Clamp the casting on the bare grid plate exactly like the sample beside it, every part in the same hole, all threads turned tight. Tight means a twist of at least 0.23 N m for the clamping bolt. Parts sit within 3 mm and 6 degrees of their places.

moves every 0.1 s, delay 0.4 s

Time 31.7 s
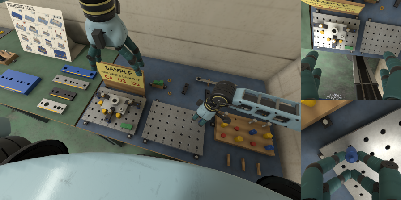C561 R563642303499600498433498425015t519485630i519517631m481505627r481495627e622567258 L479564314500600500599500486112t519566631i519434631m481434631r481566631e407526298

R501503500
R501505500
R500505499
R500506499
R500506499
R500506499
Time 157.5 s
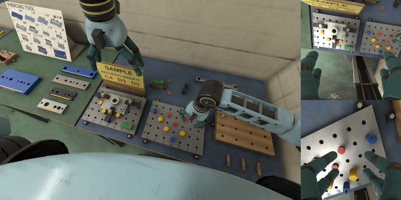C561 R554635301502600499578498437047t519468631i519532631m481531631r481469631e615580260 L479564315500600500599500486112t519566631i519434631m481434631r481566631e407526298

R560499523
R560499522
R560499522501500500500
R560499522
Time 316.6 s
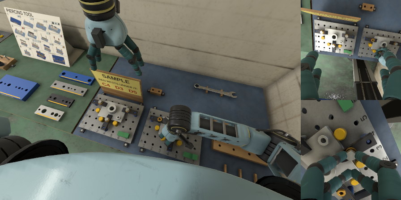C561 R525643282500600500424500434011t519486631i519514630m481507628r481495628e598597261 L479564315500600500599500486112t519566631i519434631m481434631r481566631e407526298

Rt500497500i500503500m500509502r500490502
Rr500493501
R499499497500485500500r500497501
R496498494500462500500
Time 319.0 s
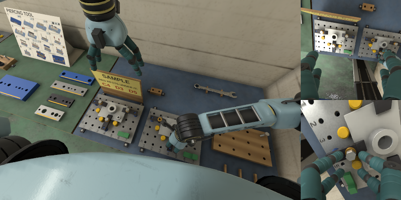C561 R532643276500600501552500585026t519479631i519521631m481520631r481480631e606568278 L479564315500600500599500486112t519566631i519434631m481434631r481566631e407526298

hold
R500500499
hold
hold
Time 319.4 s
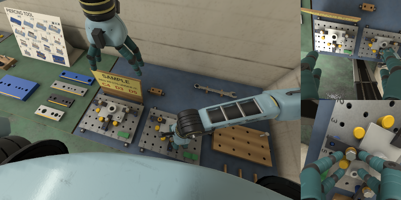C561 R533643279500600500481500598026t519479631i519521631m481520631r481480631e604561282 L479564315500600500599500486112t519566631i519434631m481434631r481566631e407526298

hold
hold
R501500499
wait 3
Rt500507500i500494500m500494500r500505500
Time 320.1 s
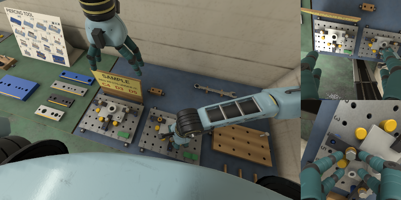C561 R533643279500600500476500597026t519479631i519521631m481520631r481480631e604560282 L479564315500600500599500486112t519566631i519434631m481434631r481566631e407526298

Rt500510500i500489500m500490500
Rt500505500m500494500
Rt500505500i500496500m500496500r500505500
Rt500500499i500501499m500497500r500505500
Rt500502499i500498499m500499500r500502500
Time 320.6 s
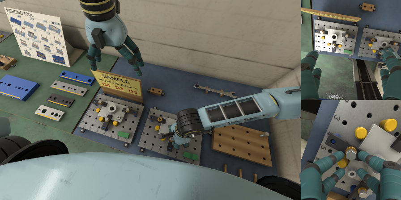C561 R533643279500600500476500597020t519482631i519519631m481518631r481482631e604560282 L479564315500600500599500486112t519566631i519434631m481434631r481566631e407526298

Rt500510496i500484494m500488495r500511495
Rt500517493i500473488m500478489r500521489
R500500498500505500500t500521490i500468482m500474484r500526484
R500500495500525500500t500519490i500470483m500481488r500519488
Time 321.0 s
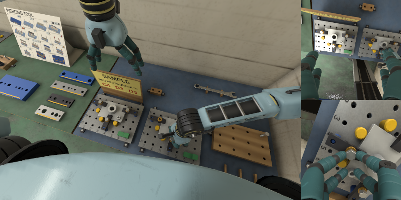C561 R533643279500600500476500597014t519485631i519516631m481512631r481487631e604560282 L479564315500600500599500486112t519566631i519434631m481434631r481566631e407526298

R500500491500547501500t500519491i500472485m500482489r500518489
R499500489500562501500t500518492i500473486m500484491r500517491
R497500489500567500500e504519491
R495500490500568500500t500517492r500516491
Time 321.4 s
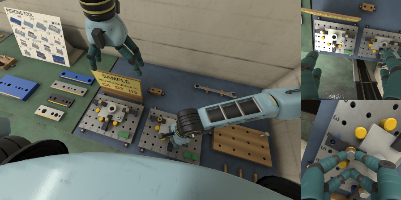C561 R533643279501600500480500598010t519487631i519514631m481504628r481494628e604560282 L479564315500600500599500486112t519566631i519434631m481434631r481566631e407526298

R493500491500567500500
R492500493500567500500
R491500495500568500500t500517493i500474487m500485492
R490500497500568500500
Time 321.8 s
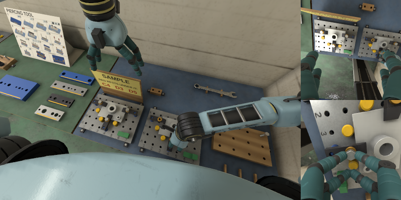C561 R532643276500600500552500586010t519487631i519514631m481504628r481494628e606566279 L479564315500600500599500486112t519566631i519434631m481434631r481566631e407526298

R490500499501568500500
R490500501501567500500t500517493r500515492
R491500503500567500500t500516493i500475488m500486492
R492500505500568500500r500514492
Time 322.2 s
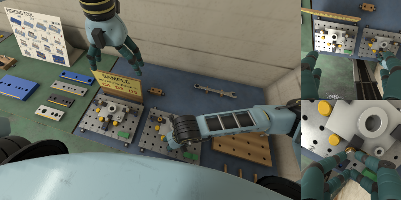C561 R529643274500600500598500519010t518487631i519514631m481505628r481494628e605574276 L479564315500600500599500486112t519566631i519434631m481434631r481566631e407526298

R494500507500568500500i500476488
R496500508501568500500e494517490
R498500508501567500500
R500500509500567500500t501515493i500476489m500487493r500513493
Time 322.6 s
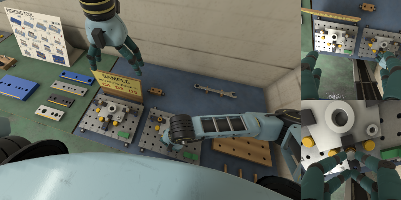C561 R526643275500600500580500440011t518486631i519514631m481505628r481494628e602583273 L479564315500600500599500486112t519566631i519434631m481434631r481566631e407526298

R502500509500568500500
R504500508500568500500
R505500506501562500500
R505500503501542500500
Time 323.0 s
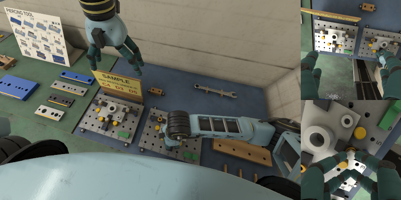C561 R524643278500600500508500400011t518487631i519514631m481505628r481494628e600590269 L479564315500600500599500486112t519566631i519434631m481434631r481566631e407526298

hold
hold
hold
Rt500515494i499477489
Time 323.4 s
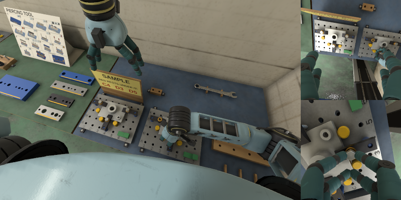C561 R525643281500600500434500425011t519486631i519514631m481505628r481494628e599596263 L479564315500600500599500486112t519566631i519434631m481434631r481566631e407526297

Rt500507497i500489495m500494497r500506497
Rt500499500i500501500m500501500r500499500
Rt500498500i500502500m500502500r500498500
Rt500496500i500504500m500504500r500496500
Rt500494500i500506500m500510501r500492501
R500499499500500500500t500494500m500511502r500491502
Rt500497500m500510502r500491502
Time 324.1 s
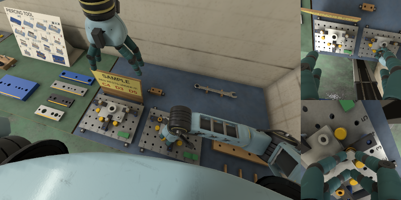C561 R526643282500600500426500432012t519486631i519514631m481505628r481493628e599597261 L479564315500600500599500486112t519566631i519434631m481434631r481566631e407526298

Ri500501500m500507502
R498500498500485500500t500501500r500496501
R496500495500462500500
R496500492500444500500
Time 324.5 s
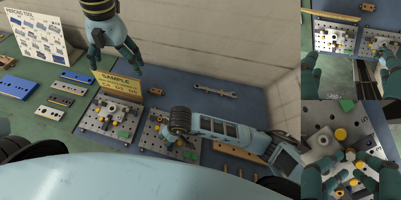C561 R526643282500600500427500432023t519480631i519520632m481513629r481486629e599597261 L479564315500600500599500486112t519566631i519434631m481434631r481566631e407526298

R497500489500435500500m500501500
R499499489500433500500
R501499488500433500500
R503499489500433500500
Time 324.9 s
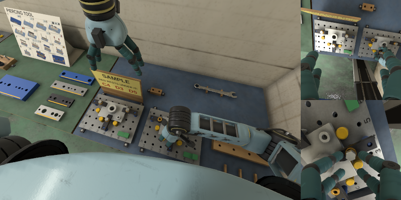C561 R525643281500600500440500420025t519479631i519521632m481520631r481481631e599596263 L479564315500600500599500486112t519566631i519434631m481434631r481566631e407526298

R505500490500433500500
R507500491499432500500
R508500493499432500500
R509499494500433500500e507475512
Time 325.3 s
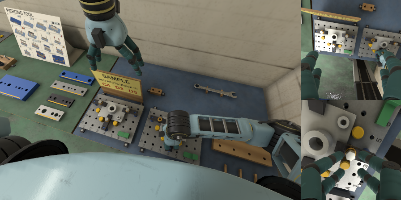C561 R524643278500600500517500402025t519480631i519521632m481520631r481480631e600590268 L479564315500600500599500486112t519566631i519434631m481434631r481566631e407526298

R510499496500433500500
R511500498500433500500
R510500501500433500500
R510499503500432500500
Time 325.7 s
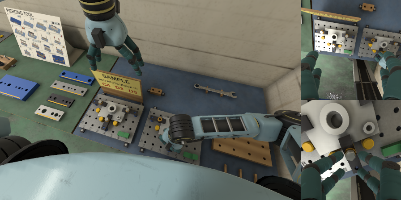C561 R526643275500600500585500448025t519480631i519521632m481520631r481480631e602583273 L479564315500600500599500486112t519566631i519434631m481434631r481566631e407526298

R509499505500432500500
R508499506500433500500
R505500508500433500500
R503499509500433499500
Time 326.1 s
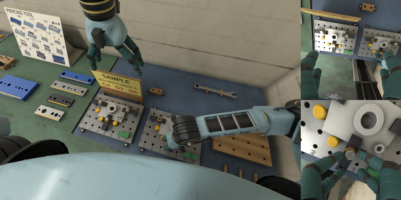C561 R530643274500600500596500528025t519480631i519521632m481520631r481480631e605574276 L479564315500600500599500486112t519566631i519434631m481434631r481566631e407526298

R501499510500433499500
R500499507500447500500
R500500504500469500500
hold
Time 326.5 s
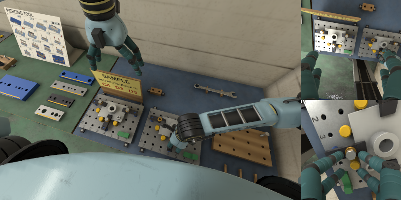C561 R533643276500600500543500590025t519480631i519521632m481520631r481480631e606566279 L479564315500600500599500486112t519566631i519434631m481434631r481566631e407526298

hold
hold
Rt500501500i500498499m500499500
Rt500510500i500494499m500490500r500509500
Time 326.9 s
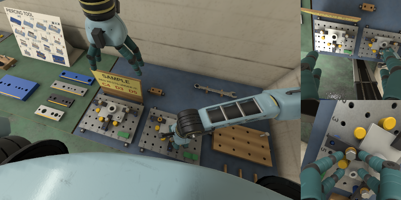C561 R533643279500600500478500598025t519480631i519521632m481520631r481480631e604560282 L479564315500600500599500486112t519566631i519434631m481434631r481566631e407526298

Rt500508500
Rt500505500i500495500m500495500r500504500
Rt500499500i500496500m500496500r500504500
Rt500506498i500494498m500493498r500506498
Rt500514494i500482492m500482491r500518492
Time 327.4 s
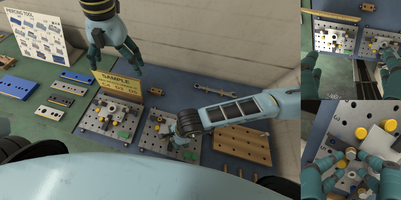C561 R533643280500600500476500597021t519482631i519519631m481519631r481481631e604560282 L479564315500600500599500486112t519566631i519434631m481434631r481566631e407526298

Rt500521490i500473486m500474485r500526485
Rt500519491i500475487m500480488r500520488
R501499497500515500500m500482490r500518490
R501499493500537500500t500517492i500476488m500483490r500517490e504508495
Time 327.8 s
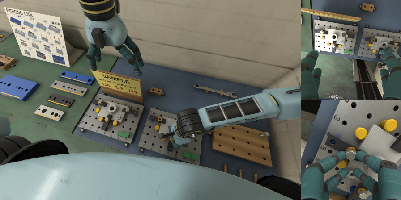C561 R533643280500600500476500597014t519485631i519516631m481511631r481488631e604560282 L479564315500600500599500486112t519566631i519434631m481434631r481566631e407526298

R500499491500556500500r500517491
R498499490500565500500t500516493i500477489m500484491r500516491
R496499490500567500500
R494500491500567500500
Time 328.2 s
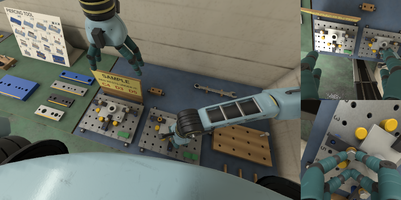C561 R533643279500600500480500598011t518487631i519514631m481505628r481494628e604560282 L479564315500600500599500486112t519566631i519434631m481434631r481566631e407526298

R493500492500567500500
R492500494501568500500
R491500496501568500500i500478489
R491500498501568500500m500485491
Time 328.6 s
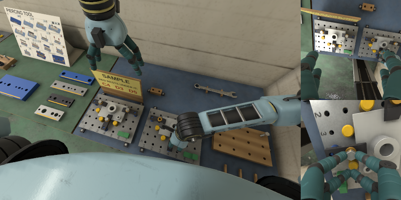C561 R532643276500600500551500586011t518487631i519514631m481505628r481494628e605567279 L479564315500600500599500486112t519566631i519434631m481434631r481566631e407526298

R491499500500567501500
R491499502500567500500m500485492r500515492
R492500504501567500500e493519492
R493500505501568500500
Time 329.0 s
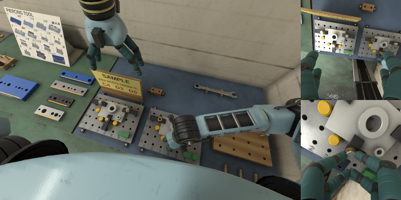C561 R530643274501600500598499519011t518487631i519514630m481505628r481494628e605576276 L479564315500600500599500486112t519566631i519434631m481434631r481566631e407526298

R495500507501568500500
R497499508500568500500
R499499508500567500500
R501500508500567500500
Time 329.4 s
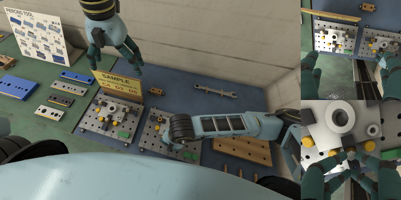C561 R526643275500600499580499440011t518487631i519514630m481505628r481494628e602584272 L479564315500600500599500486112t519566631i519434631m481434631r481566631e407526298

R503500508501567500500
R505499507501567500500
R505499505501553500500
R503499502500530500500
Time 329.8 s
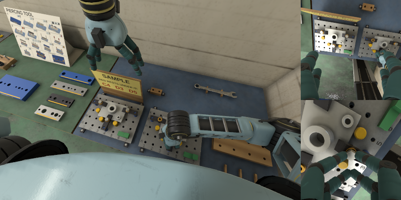C561 R524643278500600499509499400011t518487631i519514630m481505628r481494628e600591268 L479564315500600500599500486112t519566631i519434631m481434631r481566631e407526297

hold
R500499498500502499500
hold
R500499498500500500500
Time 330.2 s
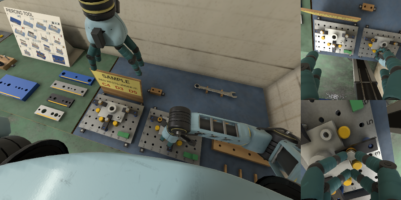C561 R525643281500600500435500424011t518487631i519514631m481505628r481494628e599596262 L479564314500600500599500486112t519566631i519434631m481434631r481566631e407526297

hold
Rt501515494
Ri499480490m500486492r500514492
Rt500507498i500490496m500493497r500507497
